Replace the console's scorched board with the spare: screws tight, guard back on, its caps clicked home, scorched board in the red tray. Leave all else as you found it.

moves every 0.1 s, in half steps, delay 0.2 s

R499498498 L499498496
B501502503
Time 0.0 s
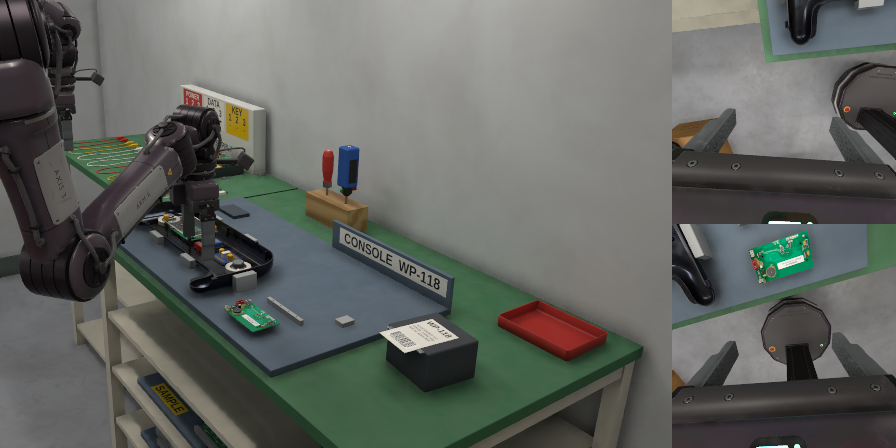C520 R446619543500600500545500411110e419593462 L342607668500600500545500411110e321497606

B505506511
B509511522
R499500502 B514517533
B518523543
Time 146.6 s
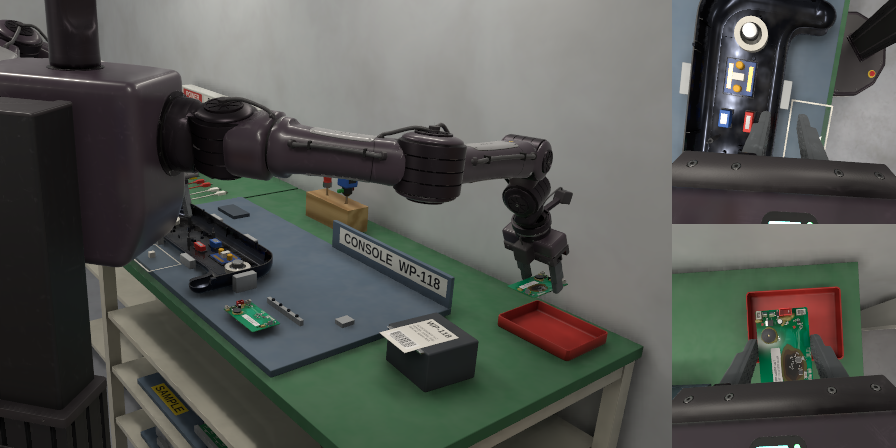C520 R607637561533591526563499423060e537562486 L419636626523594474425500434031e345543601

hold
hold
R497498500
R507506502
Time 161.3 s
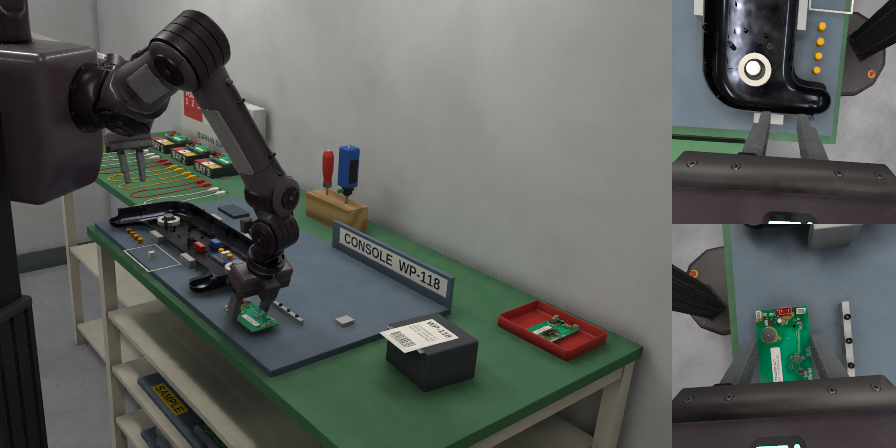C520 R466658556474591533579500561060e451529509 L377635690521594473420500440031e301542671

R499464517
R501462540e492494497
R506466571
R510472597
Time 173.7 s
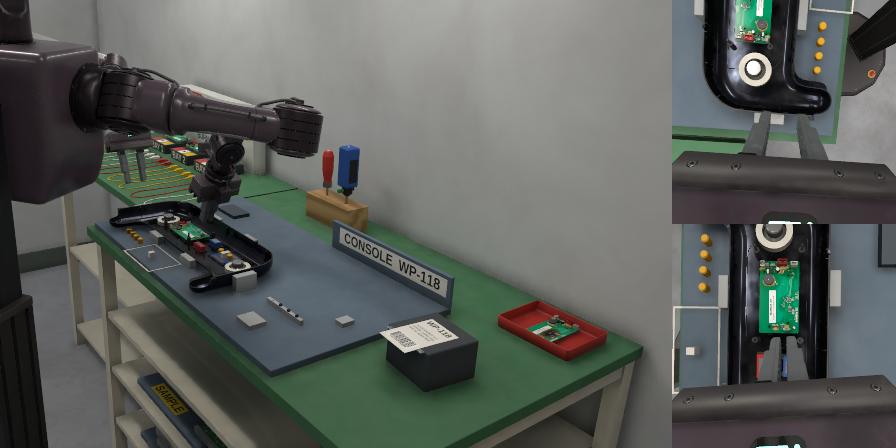C520 R428646655472591531575500566006e485570571 L377635690521594473420500440031e301542671

R496530504
R499520499
R499510496
R497502497
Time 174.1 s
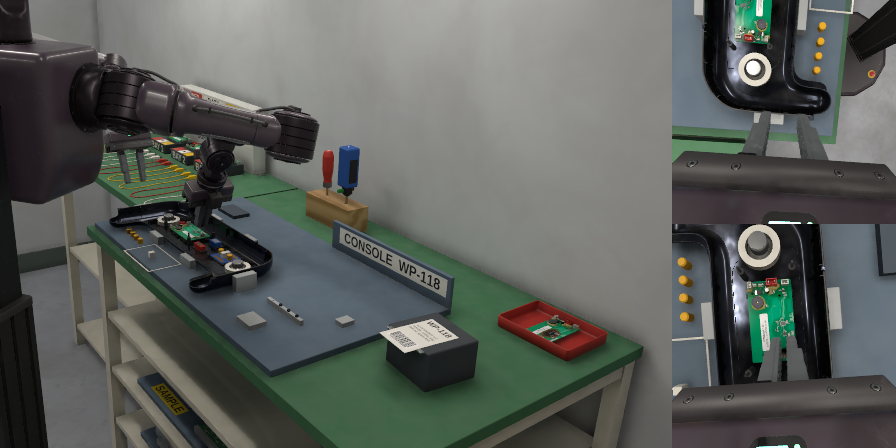C520 R424652661474591533579500561006e484575578 L377635690521594473420500440031e301542671

hold
hold
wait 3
R497502500
R497506500
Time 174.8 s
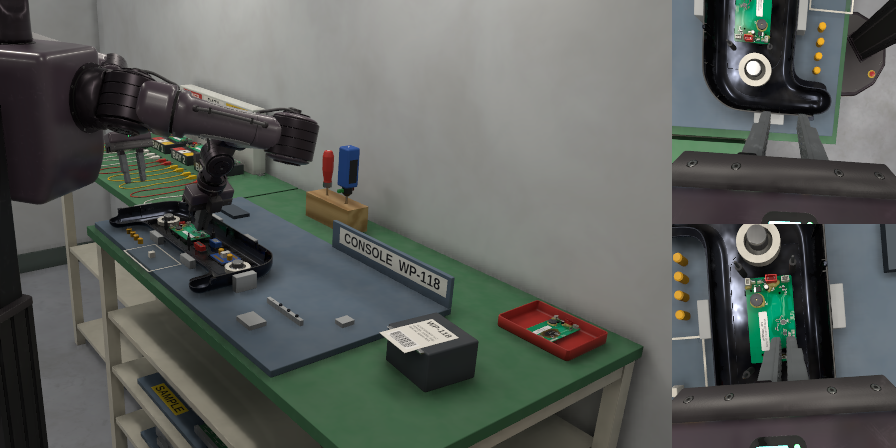C520 R424654660474591533579500561006e484576578 L377635690521594473420500440031e301542671

hold
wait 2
R497500497
hold
R496498498
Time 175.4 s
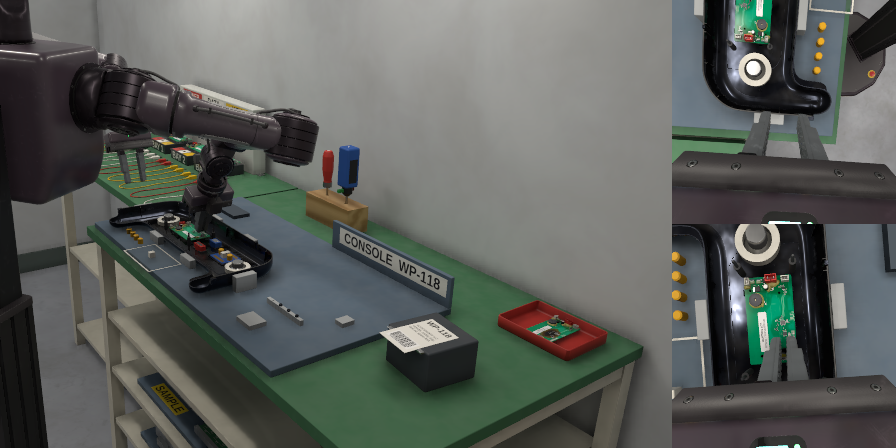C520 R424655661474591533579500561006e484576578 L377635690521594473420500440031e301542671

hold
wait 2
R499504499
R499510499
hold
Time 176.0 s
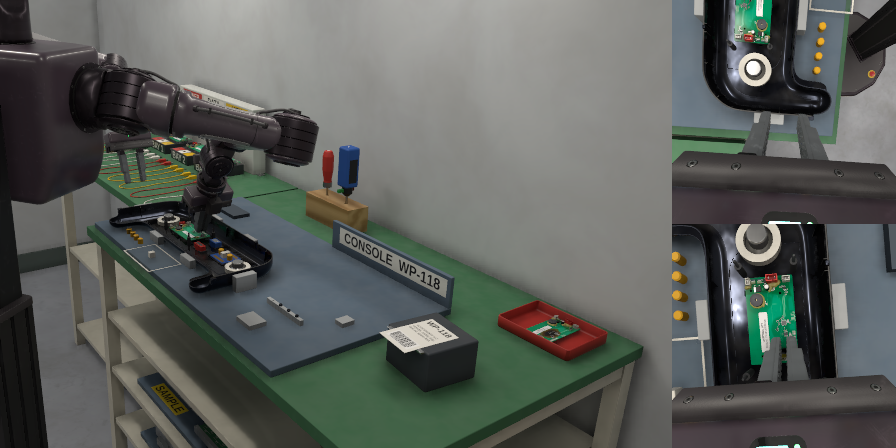C520 R424655661474591533579500561006e483576578 L377635690521594473420500440031e301542671

hold
R499500499
hold
R499500499500502500510
R499500499500502500507
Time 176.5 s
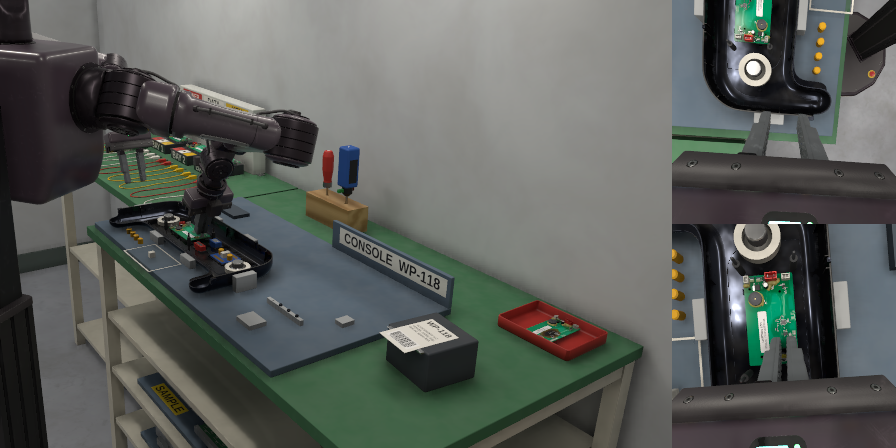C520 R424656661474591533579500561006e483577578 L377635690521594473420500440031e301542671

hold
hold
hold
hold
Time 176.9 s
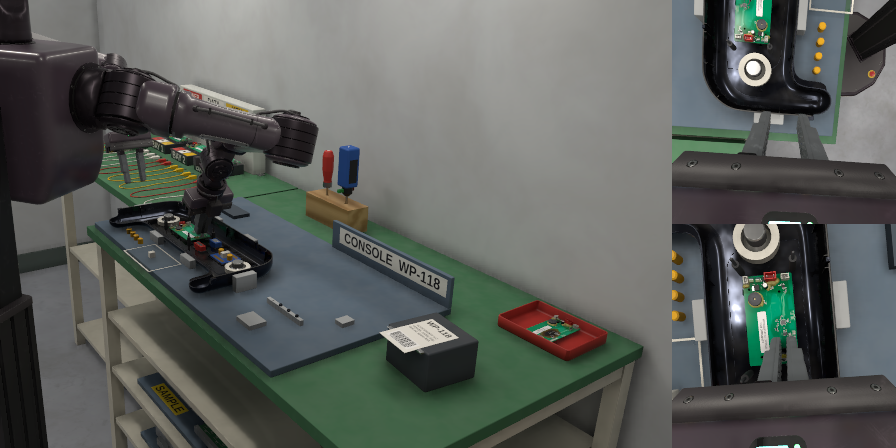C520 R424656661474591533580500561007e483577578 L377635690521594473420500440031e301542671

R497496497
R497486497
R499474499
R500458494500498500500
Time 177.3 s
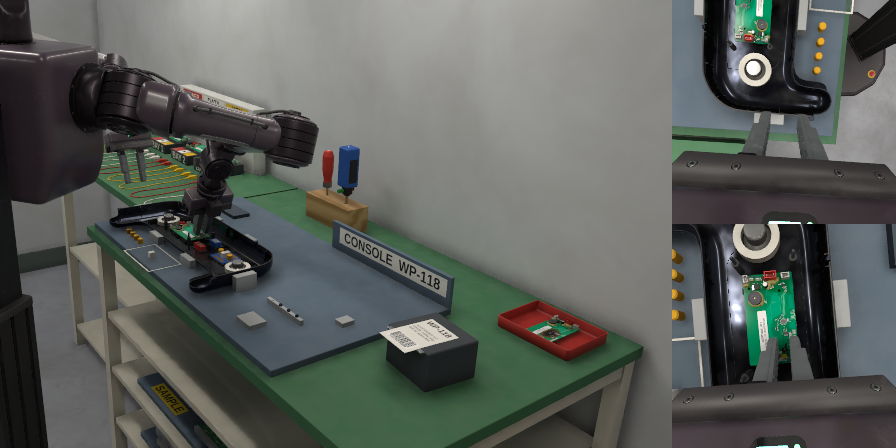C520 R424656660474591533580500561013e483577578 L377635690521594472420500440031e301542671

R506448483500494500500
R527458450501486499500
R546476417500476500500
R556490399500470500500
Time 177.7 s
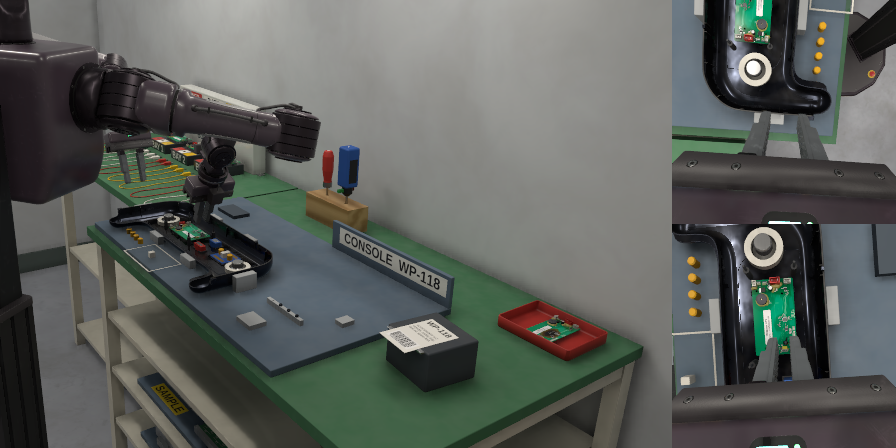C520 R425648659474591533578500562013e484573575 L377635690521594472420500440031e301542671

R561496392500468500500
R562498391500466500500
R562500391500466500500
R562500393500468500500
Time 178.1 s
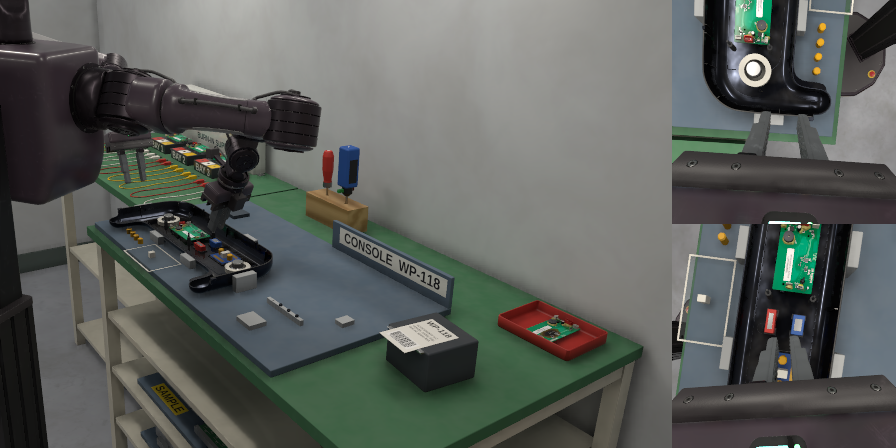C520 R439645635467591526561500579013e485563552 L377635689521594473420500440031e301542671

R564500392499468499500e469462434
R562500391499466499500e470466444
R562500391500466500500e471468456
R562502391499468501500
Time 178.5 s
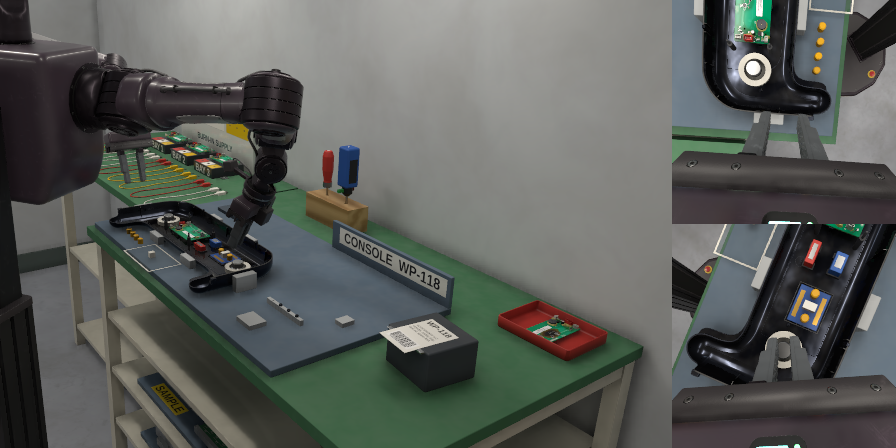C520 R453645611462591517539499592013e478551532 L377635690521594472420500440031e301542671

R564506392500468500500
R562512393499466499500
R559516396499468499500
R552520409500472500500
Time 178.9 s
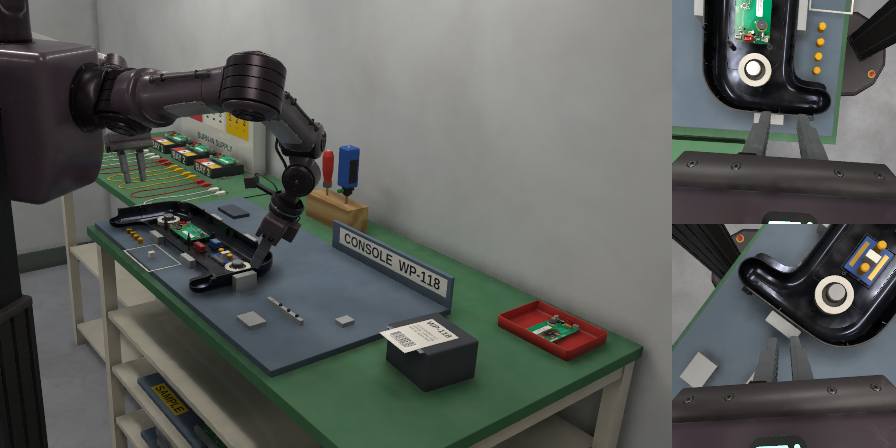C520 R468646587458591507515500599013e472543524 L377635690521594473420500440031e301542671

R542522428500478500500
R524526456499486499500
R509530481
R500528494
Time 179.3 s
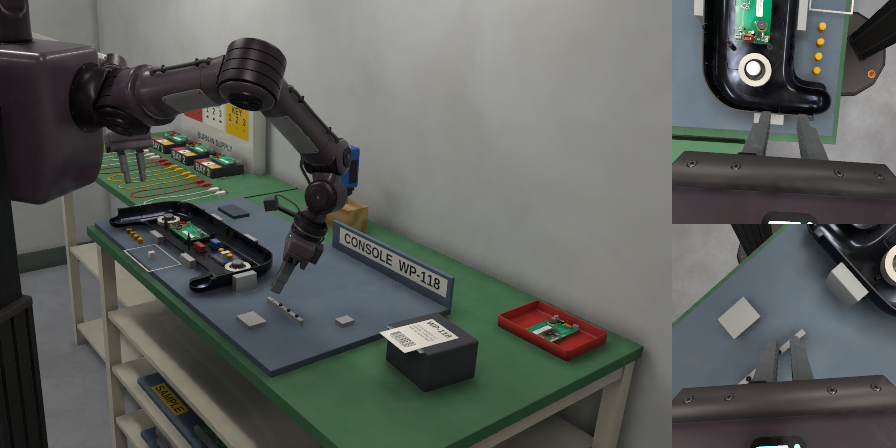C520 R479651568457590499496500600013e471539525 L377635689521594473420500440031e301542671

R499520499501498499500
R497510500
hold
hold
